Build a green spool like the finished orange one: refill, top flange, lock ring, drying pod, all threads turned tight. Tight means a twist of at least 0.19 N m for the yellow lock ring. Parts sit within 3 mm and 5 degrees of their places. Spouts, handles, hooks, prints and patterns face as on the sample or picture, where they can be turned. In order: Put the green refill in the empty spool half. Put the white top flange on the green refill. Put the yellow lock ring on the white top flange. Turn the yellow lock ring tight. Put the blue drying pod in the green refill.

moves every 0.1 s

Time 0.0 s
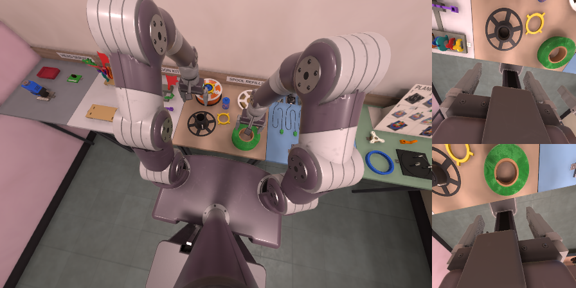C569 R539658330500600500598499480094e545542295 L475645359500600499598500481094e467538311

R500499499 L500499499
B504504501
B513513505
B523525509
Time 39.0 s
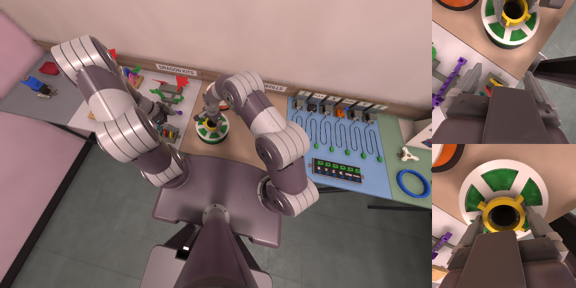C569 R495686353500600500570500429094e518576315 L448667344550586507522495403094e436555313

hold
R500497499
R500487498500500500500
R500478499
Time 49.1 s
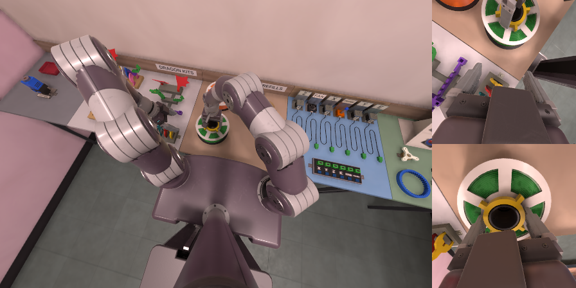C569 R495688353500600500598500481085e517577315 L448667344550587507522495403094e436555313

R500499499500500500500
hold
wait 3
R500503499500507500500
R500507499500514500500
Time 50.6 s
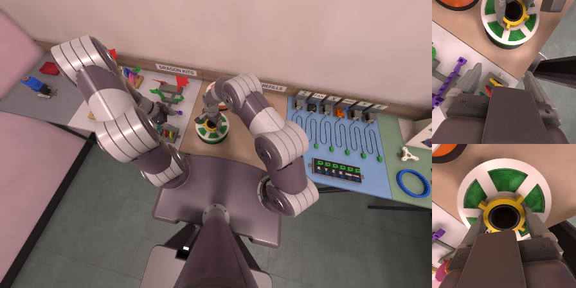C569 R495688354500600500577500436085e517578315 L447667344550586507522495403094e435555314

hold
R501507498499505501500
hold
hold
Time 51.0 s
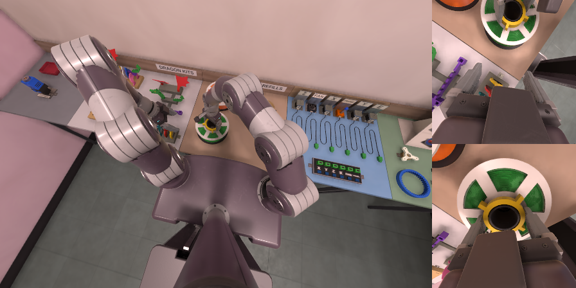C569 R495688354500600500574500433085e517578315 L447667344550586507522495403094e436555313

R502506498500502500500
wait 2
R502503498
R502501498
R502500498
R502500498500501500510
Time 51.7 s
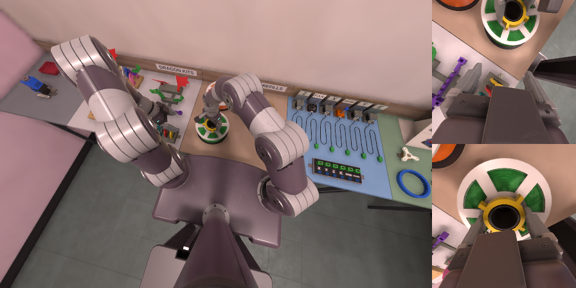C569 R495688353500600500574500432085e518577315 L448667344550586507522495403094e436555313

hold
hold
hold
hold
hold
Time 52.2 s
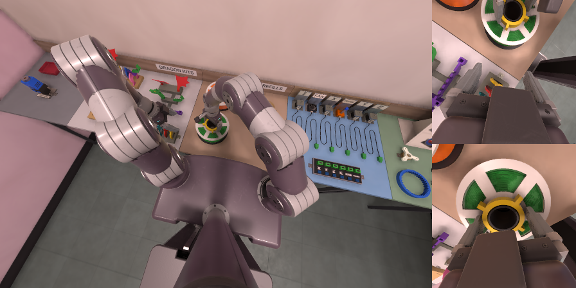C569 R495688353500600500573500432094e518578315 L448667344550586507522495403094e436555313

R500494499
R501488499
R504481502
R510477506500499500500
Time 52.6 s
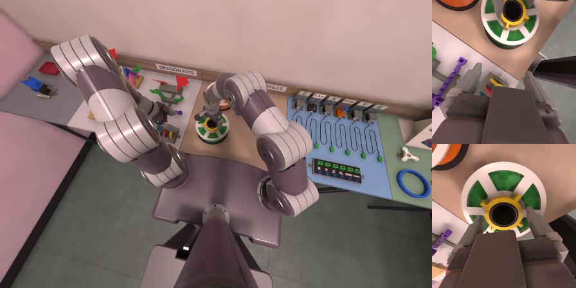C569 R496683354500600500573500432094e519574314 L448667344550586507522495403094e436555313

R522478514500498500500
R533484523500497500500
R543491530500496500500
R549495535500495500488
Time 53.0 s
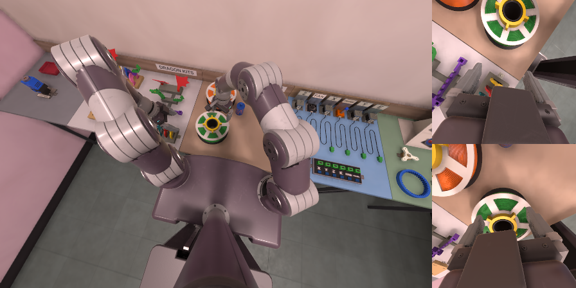C569 R510677365499600500576500436094e527571317 L448667344550586507522495403094e436555313

R552497537500495500500
R552498537500495499485
R549497535501495499500
R544497531501495499472
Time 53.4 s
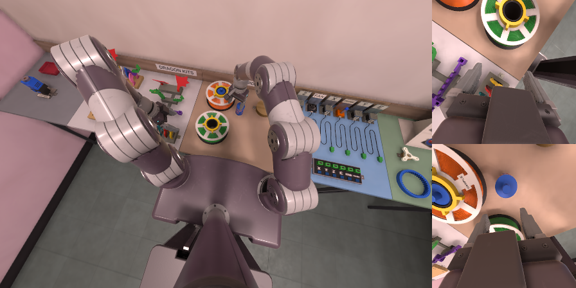C569 R531676380500600499581500441053e539577324 L447667344550587507522495403094e435555313

R533498522501496500500
R522499514
R511499507
hold
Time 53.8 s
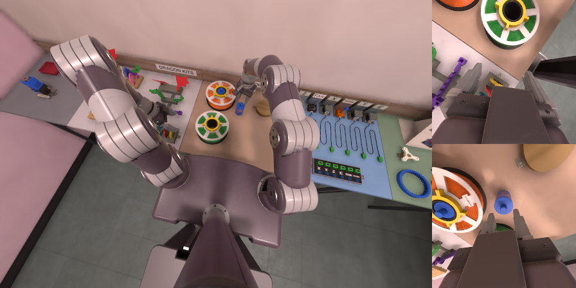C569 R539675386499600499582500443040e545581328 L447667344550587507522495403094e435555312

hold
hold
hold
R501505499
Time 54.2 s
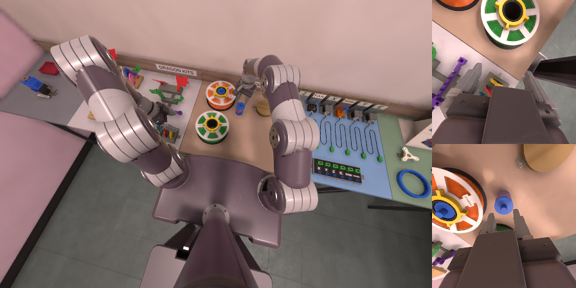C569 R539675386500600500582500443040e545581328 L447667344550586507522495403094e435555313

R501511499
R501518500
R501520500
R501517499
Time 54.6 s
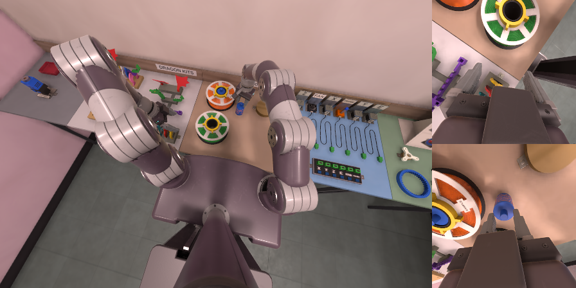C569 R539683386500600500582500443040e545586329 L447667344550587507522495403094e435555313

R501510499
hold
hold
R501499499
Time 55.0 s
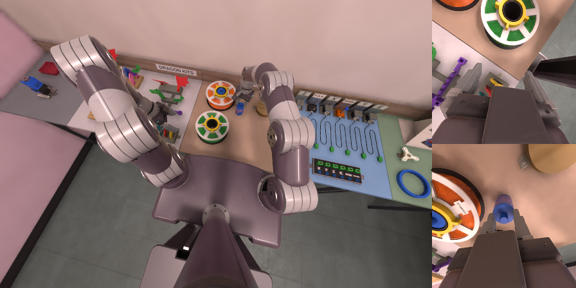C569 R539685386500600500582500443040e545588330 L447667344550586507522495403094e435555313

R501499499500500500460
hold
hold
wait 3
R500495498
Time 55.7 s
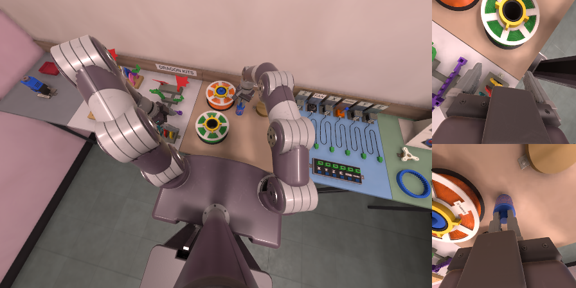C569 R539685386500600500582500443017e545588330 L447667344550586507522495403094e435555313

R497489496
R490478492
R482470486
R473463478
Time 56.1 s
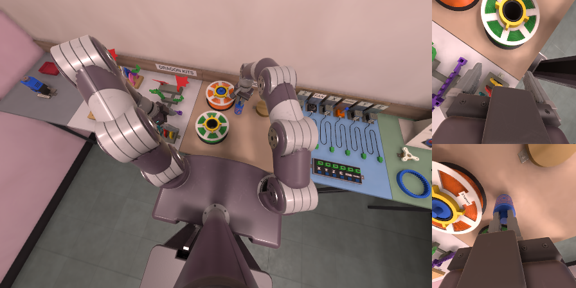C569 R535678383500600500582500443017e543580327 L447667343550587507522495403094e435555312

R465461472
R460464468
R456471466
R454480464
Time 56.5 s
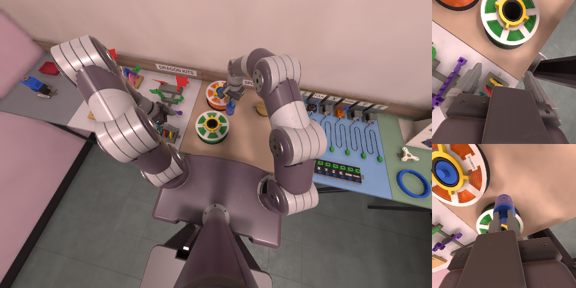C569 R521665373500600501582500443017e534566317 L447667344550586507522495403094e435555313

R452488462
R453495463
R459499467
R471501477
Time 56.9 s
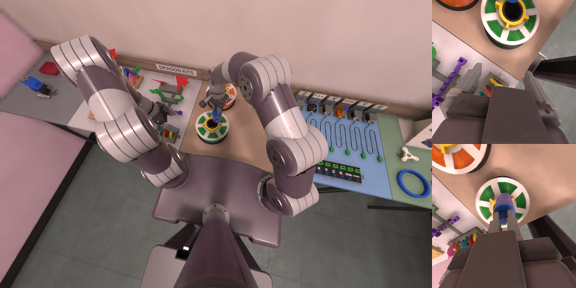C569 R500661357500600500582500443017e525560309 L448667344550586507522495403094e436555313

R482501485
R492501492
hold
hold
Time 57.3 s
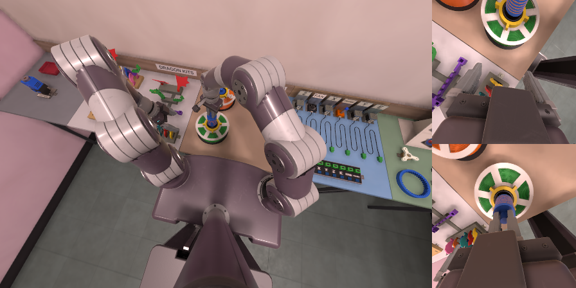C569 R495662353500600500582500443017e522560307 L448667344550587507522495403094e436555313

hold
hold
R501501500
R501504500
R501507500
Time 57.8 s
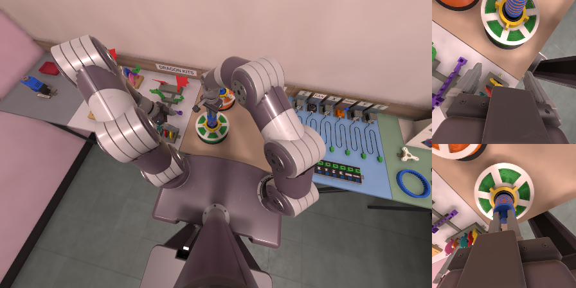C569 R495663354500600500582500443017e522561307 L448667344550586507522495403094e436555313

R502509499
R502508499
R501505499
hold
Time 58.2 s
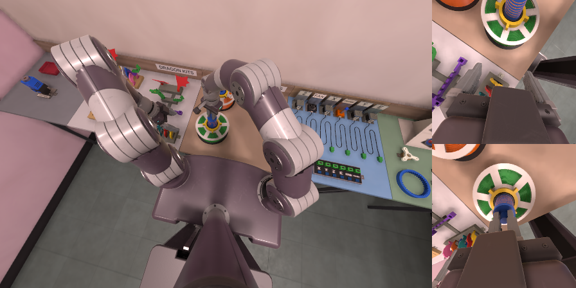C569 R495666354500600500582500443017e522563309 L448667344550587507522495403094e436555313

hold
R501499499
hold
R501500499
R501507499
R501516498
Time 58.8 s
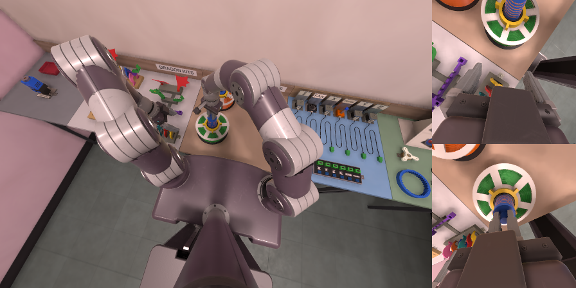C569 R495668354500600500582500443017e521564309 L448667344550586507522495403094e436555313

R501525498
R501529499
R501529499
R501523499
